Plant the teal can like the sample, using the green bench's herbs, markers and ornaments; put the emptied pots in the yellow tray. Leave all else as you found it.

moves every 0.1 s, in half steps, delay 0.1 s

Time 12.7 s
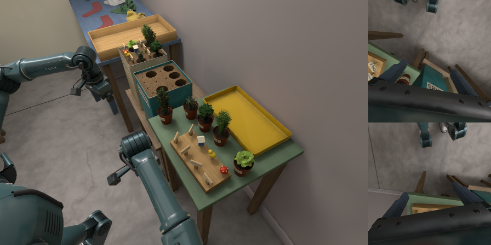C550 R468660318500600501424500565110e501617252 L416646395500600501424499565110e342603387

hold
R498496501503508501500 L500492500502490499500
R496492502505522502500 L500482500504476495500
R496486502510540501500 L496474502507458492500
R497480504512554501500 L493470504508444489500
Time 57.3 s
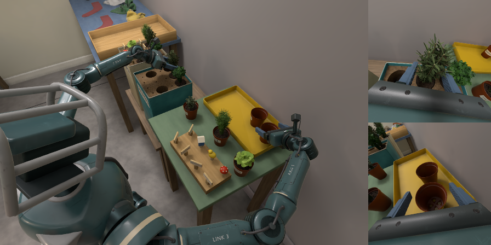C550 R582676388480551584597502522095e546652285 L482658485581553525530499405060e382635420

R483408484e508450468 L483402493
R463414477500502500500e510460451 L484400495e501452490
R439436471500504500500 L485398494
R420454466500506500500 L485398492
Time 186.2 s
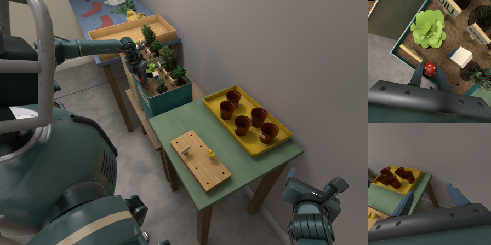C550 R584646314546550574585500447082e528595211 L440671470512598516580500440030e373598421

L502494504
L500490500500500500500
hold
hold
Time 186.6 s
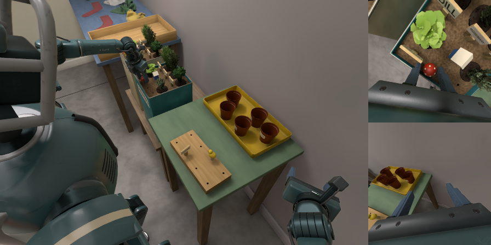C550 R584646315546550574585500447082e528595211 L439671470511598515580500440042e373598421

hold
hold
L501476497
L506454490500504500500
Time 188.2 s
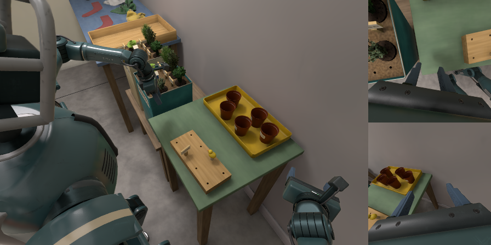C550 R584646315546550574585500447082e528595211 L467663418523597500507498400042e378598422

L550506407499544498500
L550506407498544496500
L548506408500544496500e567508502
L547506406500544496500e572506500
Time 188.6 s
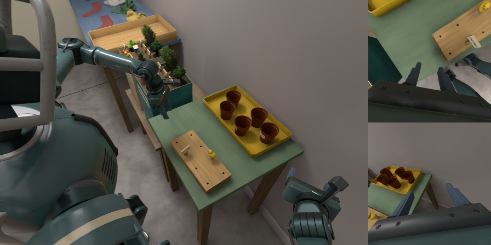C550 R584646315546550574585500447082e528595211 L477665397524597491473498404042e391601424

L551504404498544496500
L548504408499544498500
L546504409501544497500
L545506414500540496500
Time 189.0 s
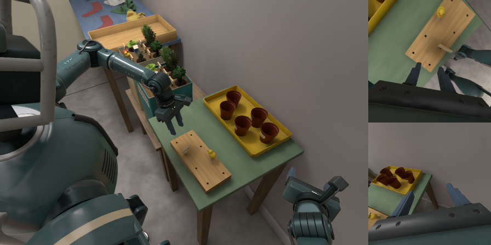C550 R584646315546550574585500447082e528595211 L488666376521596484441499419042e408603423

L536504433499532498500
L525502450499524498500
L514500475499512498500
L504500491
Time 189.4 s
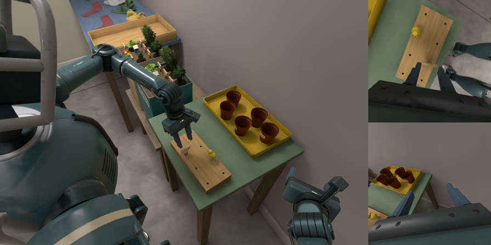C550 R584646315546550574585500447082e528595211 L494666362518596479425500434042e423605418

hold
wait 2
L500500500500500500517
hold
hold
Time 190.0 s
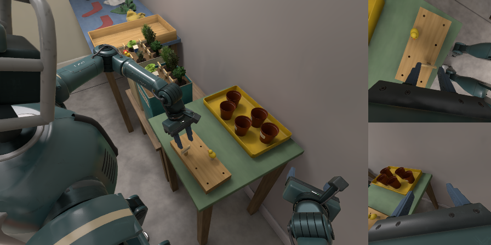C550 R584646315545550574585500447082e528595211 L495666362518596479425500434047e424605418

hold
hold
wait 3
L498510501
L497526499
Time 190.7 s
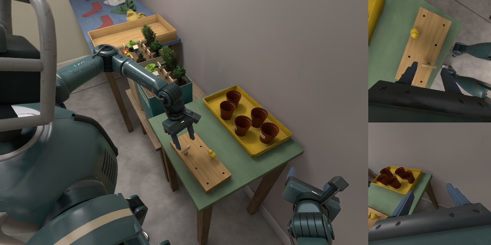C550 R584646315545550574585500447082e528595211 L495666362518596479425500434059e424605418

L499536498
L499540498e503512496
L500540500
L500540500
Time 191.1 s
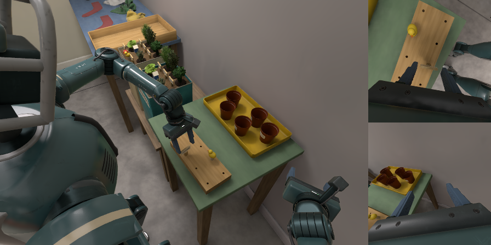C550 R584646315545550574585500447082e528595211 L494673362518596479425500434059e424608417

L498530501
L498512501
L500502500
hold
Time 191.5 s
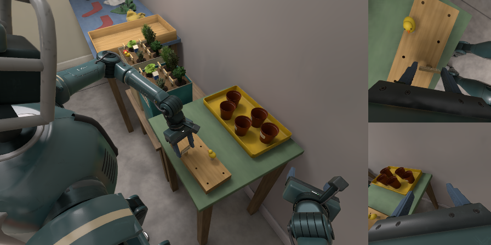C550 R584646315545550574585500447082e528595211 L494680362518596479425500434059e424611416

hold
L500500500500500500482
hold
hold
hold
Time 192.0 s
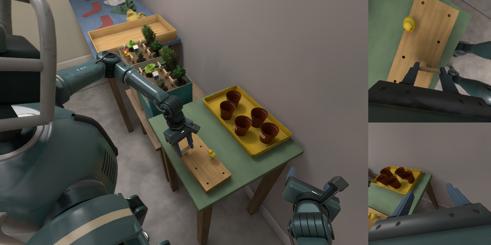C550 R584646315545550574585500447082e528595211 L494680362518596479425500434048e424611416

hold
L500500500500500500492
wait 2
L500476500
L499450503
L495430512500496500500
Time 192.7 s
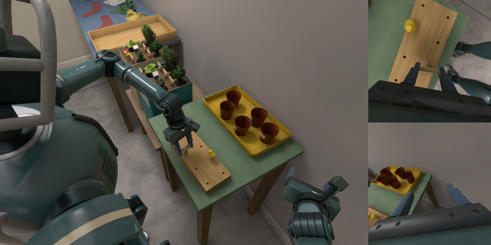C550 R584646315545550574585500447082e528595211 L494676362519596479425500434047e424610417

L489424522500490500500
L479444545500480500500
L470470566500470500500
L464484576500466500500
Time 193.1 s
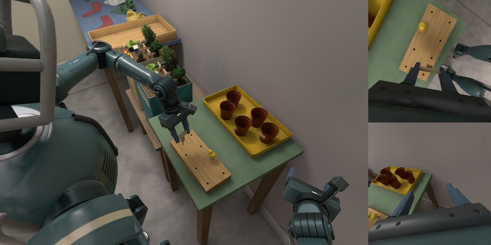C550 R584646315545550574585500447082e528595211 L491662370521596481433500426047e418603420

L462486577500466500500
L462488577501466502500e429484511
L462490577501466502500e433484507
L462488577500464500500e437484502
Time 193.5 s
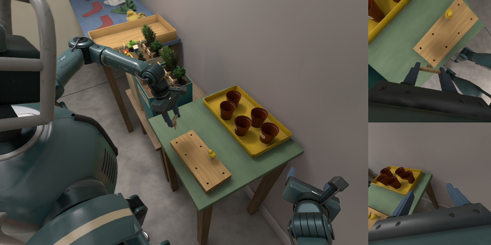C550 R584646315545550574585500447082e528595211 L483659387525596487455500411047e402600424

L462488577500464500500
L463488579501466502500
L463488579501466502500
L462488577500466500500
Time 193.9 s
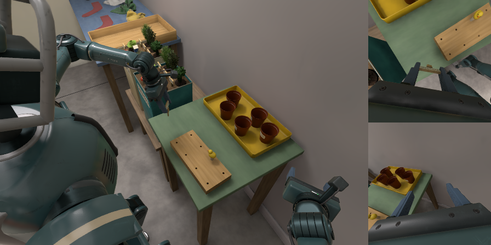C550 R584646315545550574585500447082e528595211 L475657405528596495481500402047e388597424

L460488578500466500500
L460488578500464500500
L461488575500466500500
L462486577503466501500
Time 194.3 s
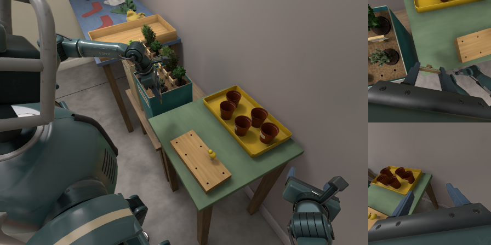C550 R584646315545550574585500447082e528595211 L466654422528596502508499400047e376596422

L462486577503466501500
L460488578500466500500
L461492575500466500500
L468510563500472500500
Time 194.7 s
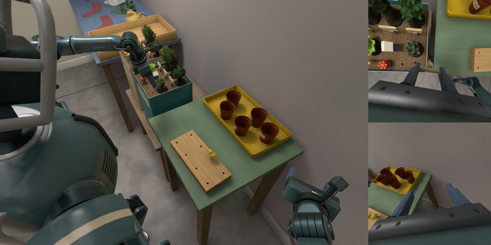C550 R584646315545550574585500447082e528595211 L458651440527596509534500406047e370595420

L475530546501478502500e495498498
L486542525
L498540508
L500526500500500500500
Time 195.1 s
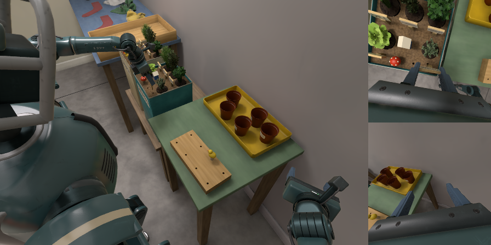C550 R584646315545550574585500447082e528594211 L454658448525596513546500411047e368595420

hold
L499500498
hold
hold
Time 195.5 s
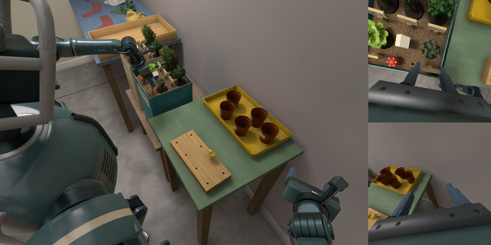C550 R584646315545550574585500447082e528594211 L454660448525596513546500411047e369596420

hold
L500502500
L499504503
L499508503
L500510500501498497500
L500510500
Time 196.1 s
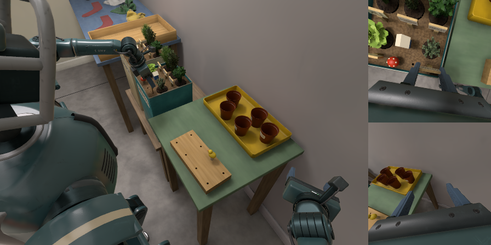C550 R584646315545550574585500447082e528594211 L454661448525596513546500411047e369596420

L500510500500500500500
L500512500
L500512500
L500512500
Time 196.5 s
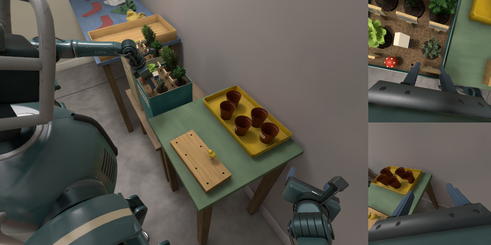C550 R584646315545550574585500447082e528594211 L454663448525596513546500411047e369596420

L500514500
L500514500
L502510499
L502506499
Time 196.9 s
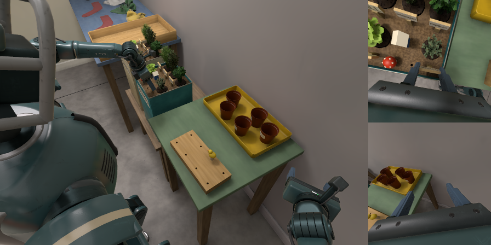C550 R584646315545550574585500447082e528594211 L454665448525596513546500411047e369597420

hold
hold
L500512500
L500522500
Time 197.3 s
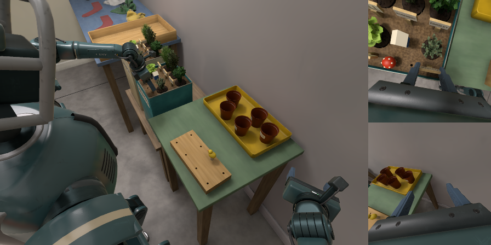C550 R584646315545550574585500447082e528594211 L454666448525596513547500411047e369597420

L500526500
L502524499
L500518500
hold
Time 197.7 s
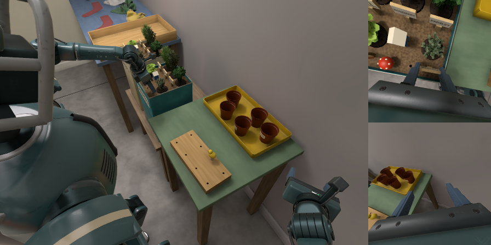C550 R584646314546550574585500447082e528594211 L454668448526596514547500411047e369598420

hold
L500510500498500501512
L502504499
L503498501
hold
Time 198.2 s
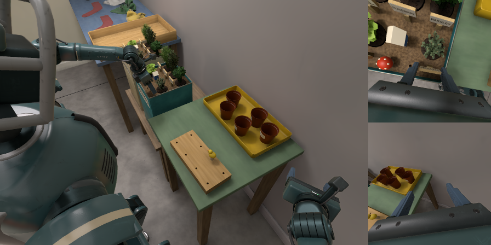C550 R584646315545550574585500447082e528594211 L454669448525596512547499411059e370598420

hold
hold
hold
hold
L500476500
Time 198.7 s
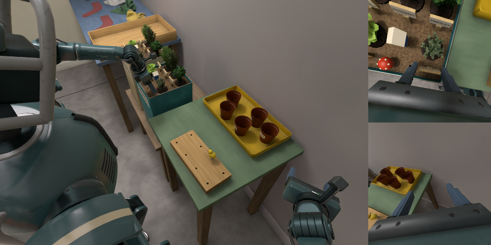C550 R584646315545550574585500447082e528594211 L454669448525596513547499411059e369598420

L501450497500502500500
L510432485501508502500
L522430470501514502500
L544458447501526502500
